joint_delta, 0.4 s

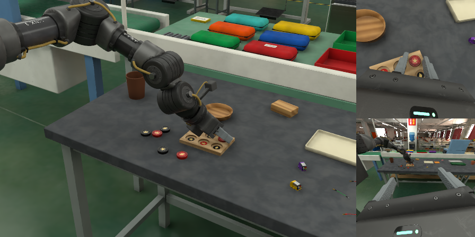R joints 56 40 -37 123 -44 17 -112, 452 -46 323, -1 100 -7, 97 3 24, 110. L joints 98 94 -123 93 -37 -38 -43, 396 796 27, 36 60 -71, 86 -52 0, 38. Torso joints 693. Camera 821 -104 641, -47 73 -50, 84 54 0

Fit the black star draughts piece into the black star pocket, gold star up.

L507507514508479496499500
